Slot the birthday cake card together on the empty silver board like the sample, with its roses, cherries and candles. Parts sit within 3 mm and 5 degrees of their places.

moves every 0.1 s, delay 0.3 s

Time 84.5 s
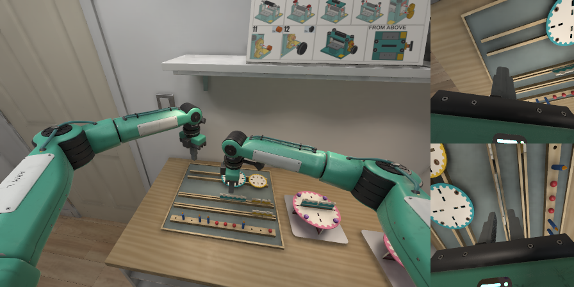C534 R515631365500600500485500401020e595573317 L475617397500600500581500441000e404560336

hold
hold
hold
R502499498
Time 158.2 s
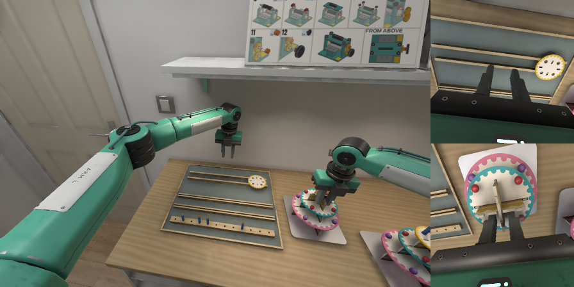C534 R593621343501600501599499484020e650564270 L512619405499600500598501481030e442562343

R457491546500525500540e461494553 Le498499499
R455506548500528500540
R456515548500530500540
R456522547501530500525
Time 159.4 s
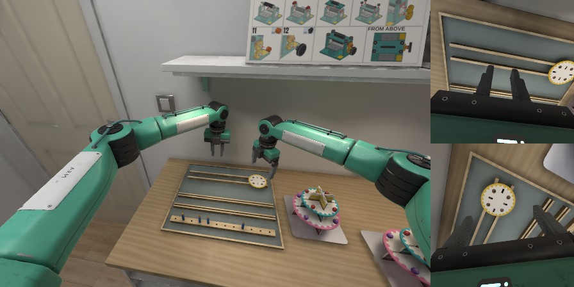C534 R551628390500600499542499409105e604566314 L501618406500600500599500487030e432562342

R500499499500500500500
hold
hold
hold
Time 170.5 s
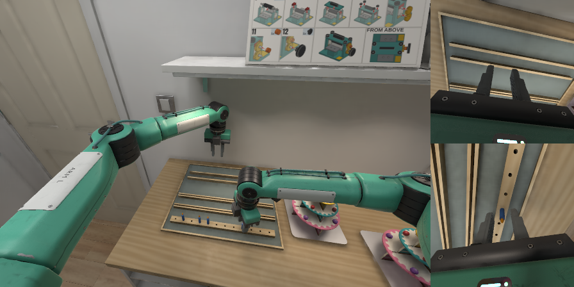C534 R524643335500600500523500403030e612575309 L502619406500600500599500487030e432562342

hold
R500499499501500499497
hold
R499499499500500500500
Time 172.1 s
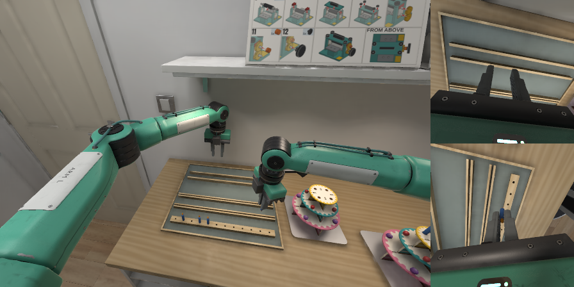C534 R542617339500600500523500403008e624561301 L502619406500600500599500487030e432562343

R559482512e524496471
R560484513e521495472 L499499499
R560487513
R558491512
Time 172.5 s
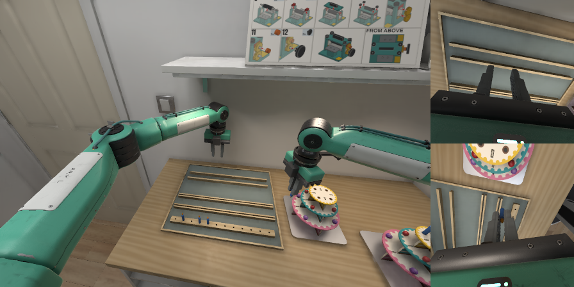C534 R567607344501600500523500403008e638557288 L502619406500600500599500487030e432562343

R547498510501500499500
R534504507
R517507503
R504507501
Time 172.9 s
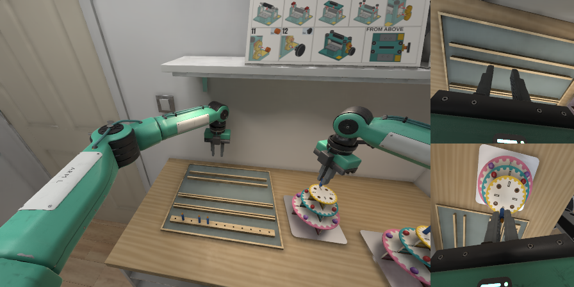C534 R592602350501600500523500403008e646555276 L501618406500600500599500487030e432562343

R499505499
R498502499
hold
hold
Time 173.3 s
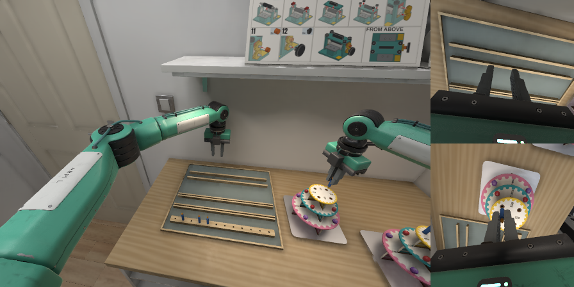C534 R599606351501600500523500403008e648557272 L501619406500600500599500487030e432562343

R499499499
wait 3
R498499499
R497499499
hold
hold
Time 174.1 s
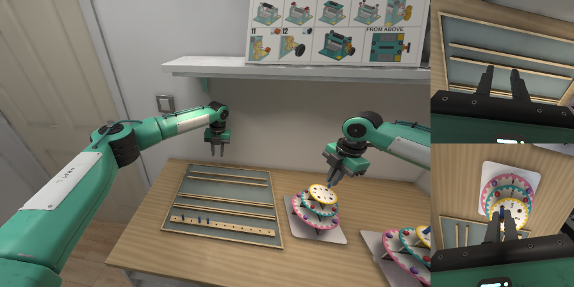C534 R599606351501600500523500403008e648557272 L501619406500600500599500487030e432562343

hold
R499499499
R499501499499501500500
R499503499
R499503499
R499503499
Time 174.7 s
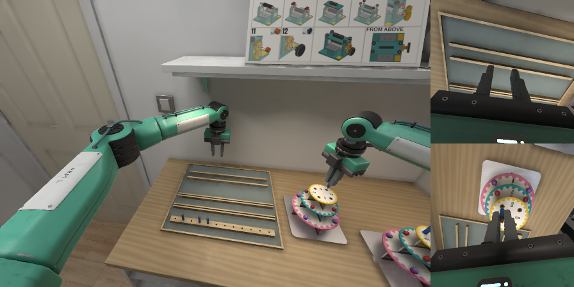C534 R599606351501600500523500403008e648557273 L501619406500600500599500487030e432562343

R499502499
R499502499
R499503499
R499503499
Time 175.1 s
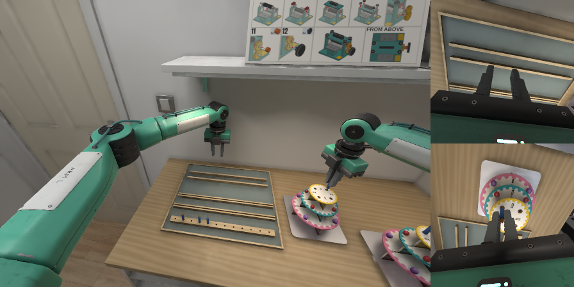C534 R599608351501600499522499403008e648558273 L501619406500600500599500487030e432562343

R499503499
hold
R499500499
hold
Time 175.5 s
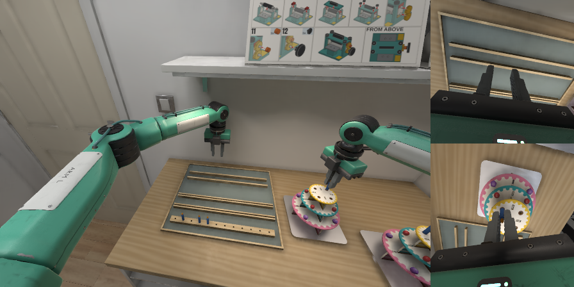C534 R599610351501600499522499403008e648559273 L501619406500600500599500487030e432562343

hold
R499499499500500500512
hold
hold
hold
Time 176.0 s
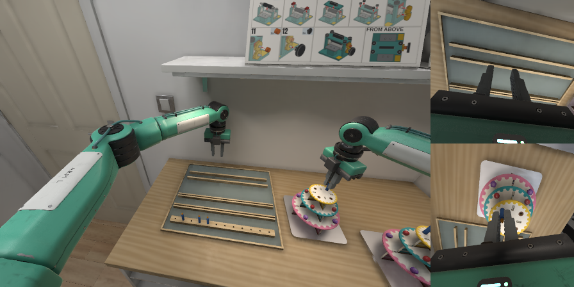C534 R599610352501600499523499403008e648559273 L501619406500600500599500487030e432562343

R498491499e498494503
R498477499e498490503
R484474497e494489509
R460484494e488493519
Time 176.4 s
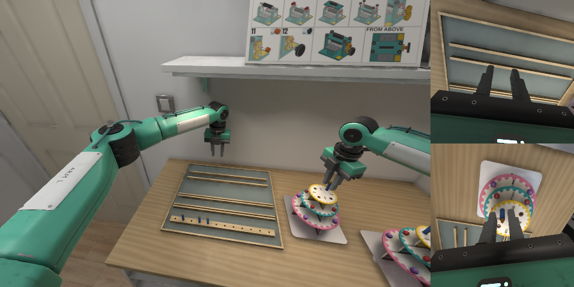C534 R599610351501600499523499403020e648559273 L501619406500600500599500487030e432562343

R441495493500500500510e482497528
R434500493e478498532
R434504492e475501534
R434506491e470501536
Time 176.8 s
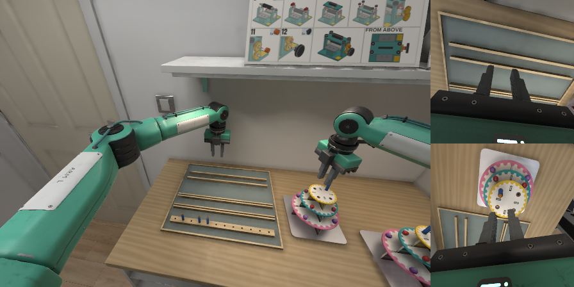C534 R588603350501600500523499403020e646555276 L501619406500600500599500487030e432562343

R435507491e467501536
R434509491500499501500e464504536
R435509492e461503535
R436512492e457504534
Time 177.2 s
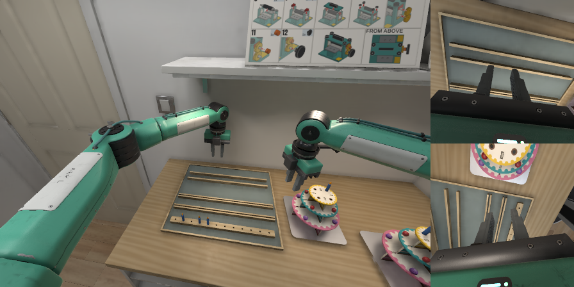C534 R560605347501600500522500403030e636554290 L501619406500600500599500487030e432562343

R436514492
R436516492
R438519492
R440522492e451511523
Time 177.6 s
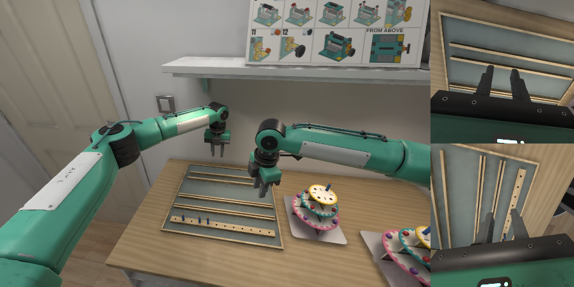C534 R532610344501600500523500403030e619555305 L501619406500600500599500487030e432562342

R443527492
R450534493
R463537494
R480533497
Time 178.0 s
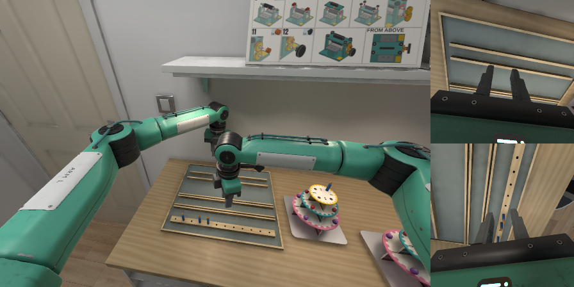C534 R506619341501600500523500403030e598560317 L502619406500600500599500487030e432562342

R493523498
R499510499
R501501499
hold
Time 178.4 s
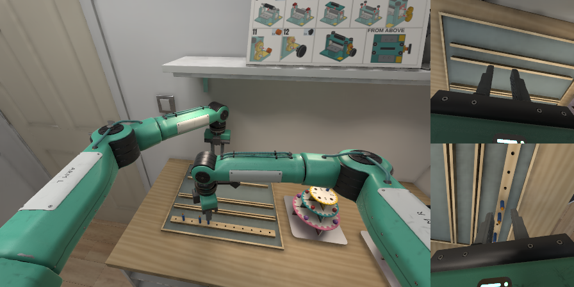C534 R492634340501600500523500403030e583568321 L502619406500600500599500487030e433562342

hold
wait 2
R502499499
hold
hold
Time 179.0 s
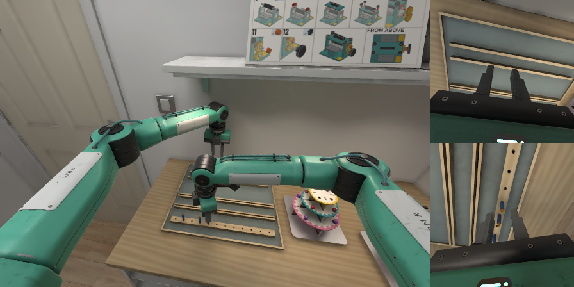C534 R492636340500600500523500403030e582570321 L502619406500600500599500487030e433562342

R501499499
hold
R501500499
R500507499
R500515499
R500517499
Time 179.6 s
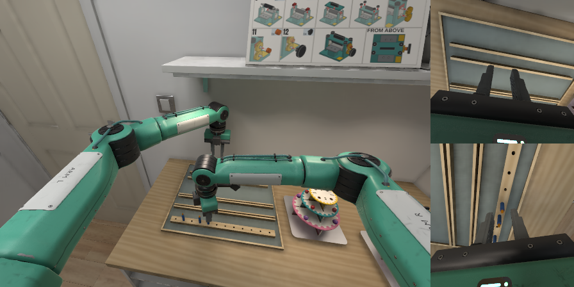C534 R493636340500600500523500403030e583570321 L502619406500600500599500487030e432562342

R501514499e498505500
R501509499e499502500
Re499501500
hold
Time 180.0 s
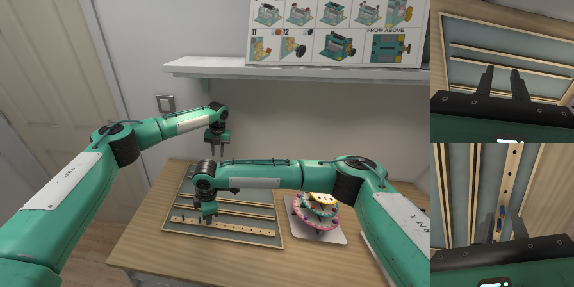C534 R493641340500600500523500403030e582573321 L502619406500600500599500487030e433562342

hold
R500499499500500500477
hold
hold
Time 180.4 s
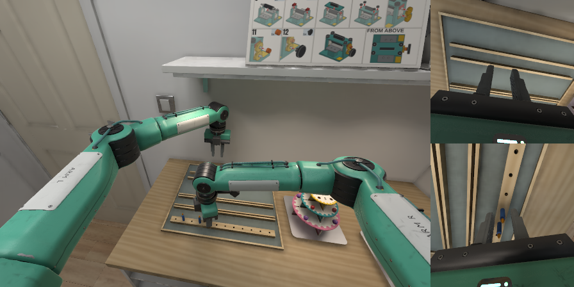C534 R493643340501600500523500403030e582573321 L502619406500600500599500487030e432562342

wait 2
R501500498500500500497
hold
R500499499
hold
R501494499
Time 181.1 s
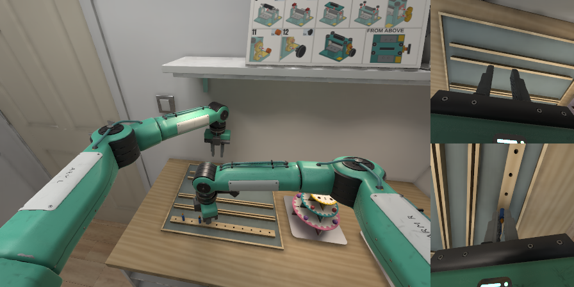C534 R493643340501600500523500403008e582573321 L502619406500600500599500487030e433562342

R502484499
R508471499
R520461499
R534457500
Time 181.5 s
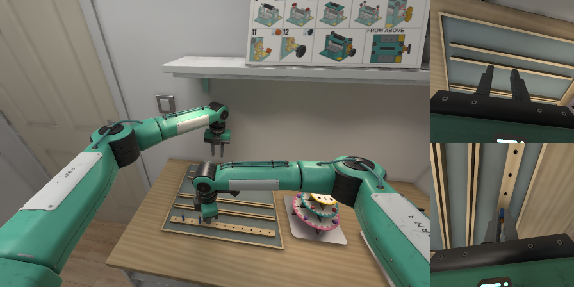C534 R493642340501600500523500403008e582573321 L502619406500600500599500487030e433562342

R546461500
R553466500e548481482 Le504502501
R557471500e549484478
R559475500e549487474
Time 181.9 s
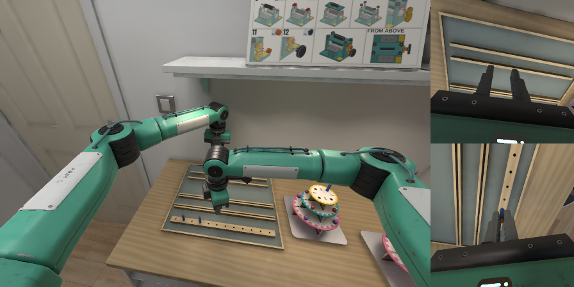C534 R503626340500600500523500403008e591565319 L502619406500600500599500487030e433562342

R560479500e548492471
R560481501e545495469
R561483501e543494466
R561486500e539496465
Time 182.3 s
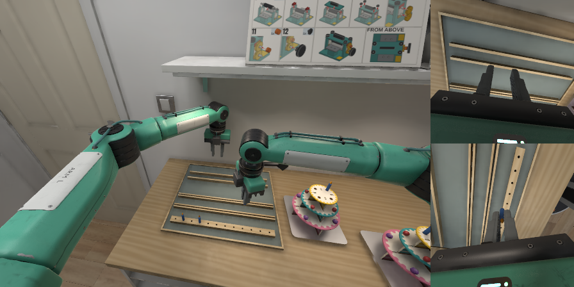C534 R528614341500600500523500403008e612557310 L501619406500600500599500487030e432562342

R561487501e536498464
R561489501e532499464
R561490500e530501463
R561491501e526500464
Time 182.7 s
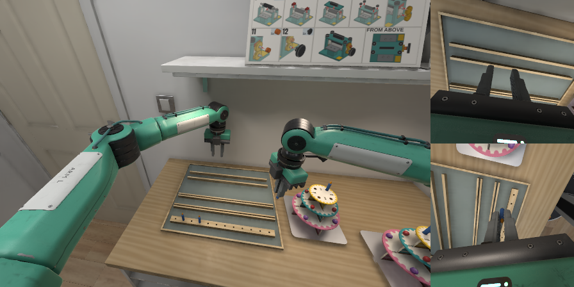C534 R554607341500600500523500403008e631555294 L501619406500600500599500487030e432562342

R561494501
R555498501
R543502500
R527505500
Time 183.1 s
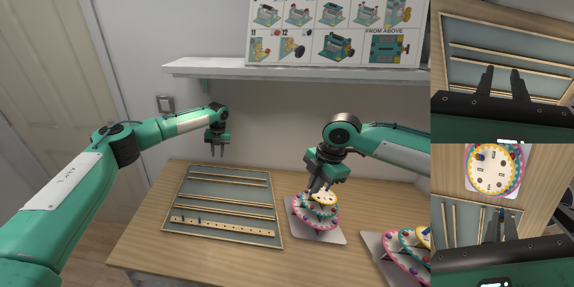C534 R581604342500600500523500403008e645555278 L501619406500600500599500487030e432562343

R511507500
R501506500
R499504499
R499502499500500500500
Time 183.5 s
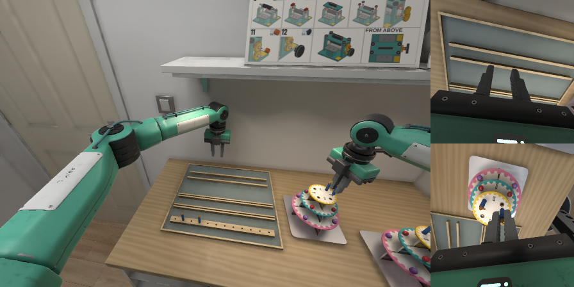C534 R597605342500600499523499403008e651557267 L501619406500600500599500487030e432562343

hold
hold
R498498499
hold
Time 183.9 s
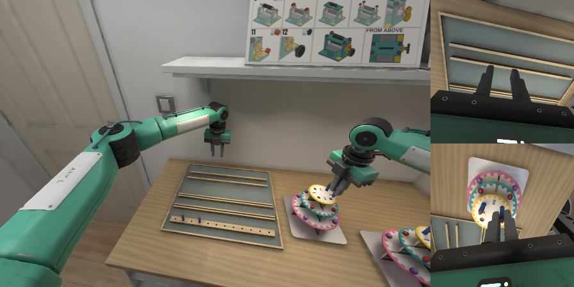C534 R598607342500600499523499403008e651558266 L501619406500600500599500487030e432562343

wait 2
R497499499
hold
R497499499
hold
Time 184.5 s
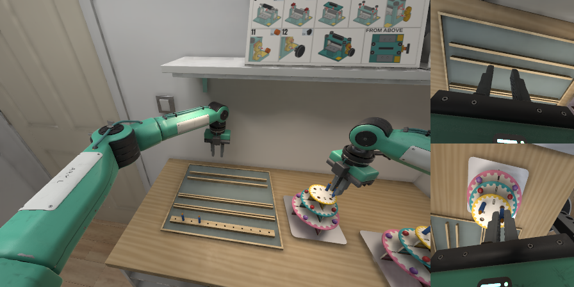C534 R598607342500600499523499403008e651558267 L501619406500600500599500487030e432562343

hold
hold
R499500499
R499501499
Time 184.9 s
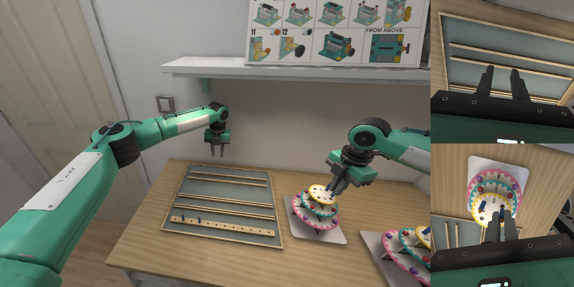C534 R597607342500600499523499403008e651558267 L501619406500600500599500487030e432562343

R500502499
R499503498
R499503498
R499503499500500499500
R499503499
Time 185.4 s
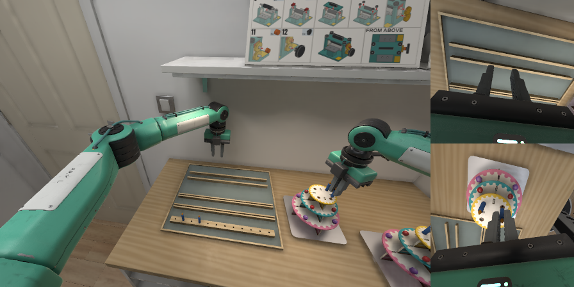C534 R597608342500600499523499403008e651558267 L501619406500600500599500487030e432562343

R499503499
R500502499
R500502499
R499501499
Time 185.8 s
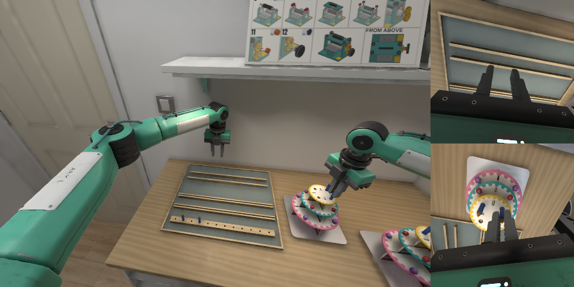C534 R597610342501600499523499403008e651559267 L501619406500600500599500487030e432562343

hold
hold
R499499499500500500512
hold
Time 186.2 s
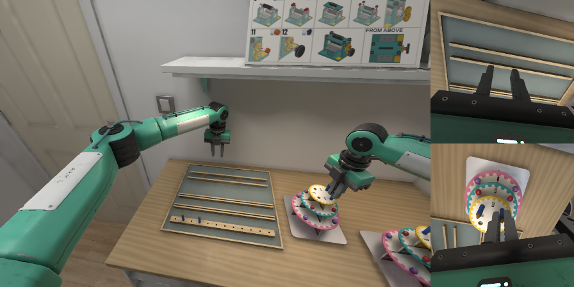C534 R598611342501600499523499403008e651559267 L501619406500600500599500487030e432562343

hold
hold
R498495499
R498483499e498491503
R492474500
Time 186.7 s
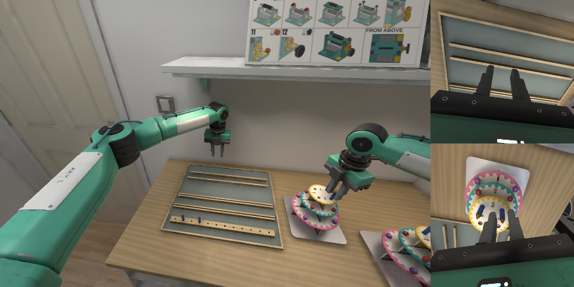C534 R598611342501600499523499403020e651559267 L501619406500600500599500487030e432562343

R473475499
R453482498500500500510
R441490499
R437498499e474493539
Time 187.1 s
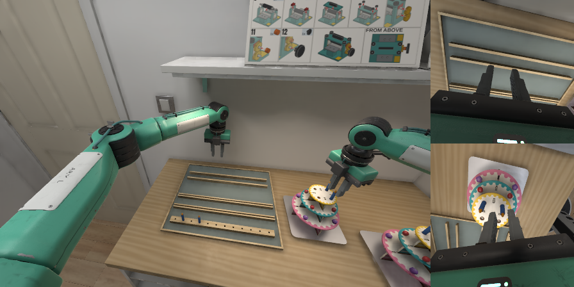C534 R596605342501600499523499403020e651556267 L501619406500600500599500487030e432562343

R437503498
R437505497
R437507497
R437508498e461501539
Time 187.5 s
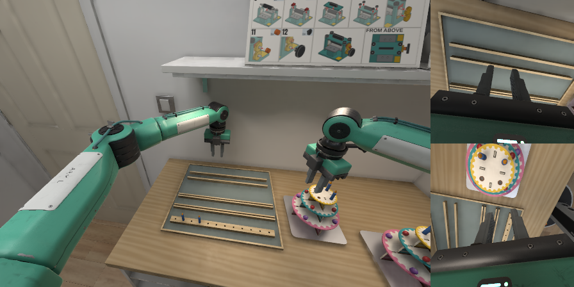C534 R574601342501600499523499403030e643553281 L501619406500600500599500487030e432562343

R438509499e460501536
R438511498e456504535
R439514498e455507532
R439515498e451507530
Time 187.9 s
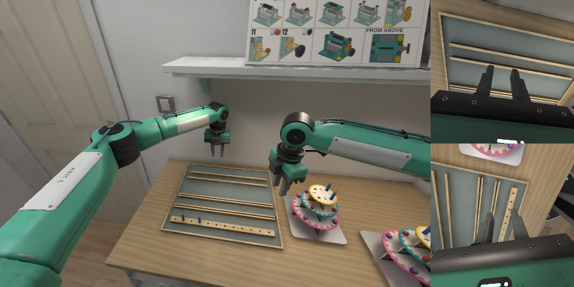C534 R547604342501600499523499403030e628553298 L501619406500600500599500487030e432562342

R440517498e449509527
R441519498e450511523
R443523498e451513519
R446527499
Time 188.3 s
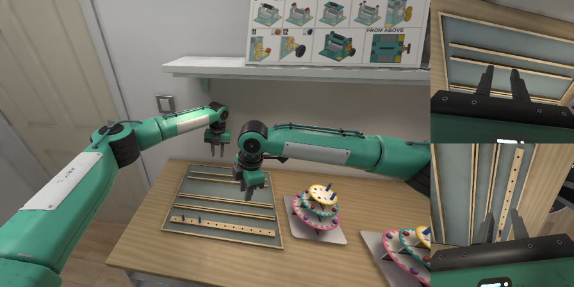C534 R521610341501600499523499403030e608555312 L501619406500600500599500487030e432562342

R452532499501500501500
R461536498
R477533499
R490525499
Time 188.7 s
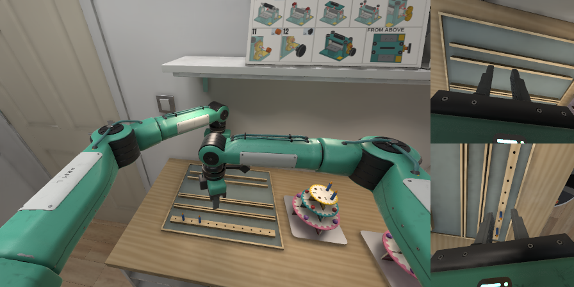C534 R496620341501600499523499403030e586559320 L502619406500600500599500487030e433562342

R499513499
R501503499
hold
hold
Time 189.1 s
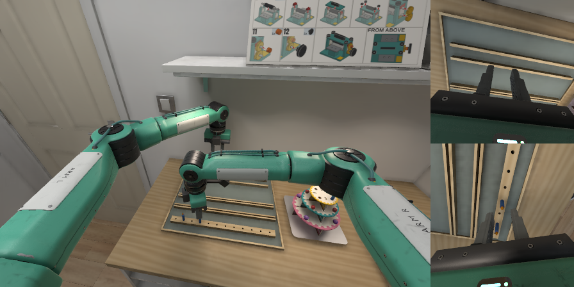C534 R484634341501600500523499403030e574568322 L502619406500600500599500487030e433562342

hold
hold
R502499499
R503499499
hold
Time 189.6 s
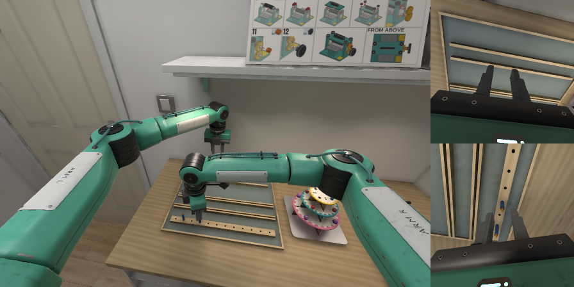C534 R484635341500600500523500403030e574569322 L502619406500600500599500487030e433562342

hold
R500501499
R500508499500499500500
R501516498e497506500
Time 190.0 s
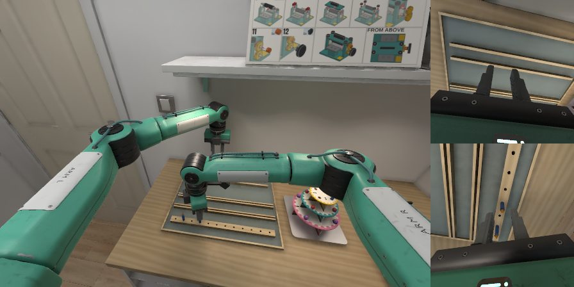C534 R485635341500600500523500403030e575569322 L502619406500600500599500487030e432562342

R501518498e497507500
R501514499e499509499
R500508499
hold
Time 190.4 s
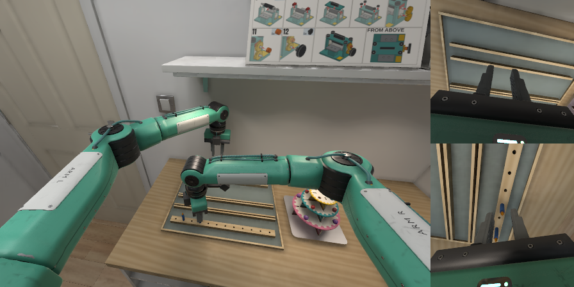C534 R485639341500600500524500403030e575570322 L502619406500600500599500487030e433562342

R501500499
R501499499501500500477
hold
R501499499500500500500
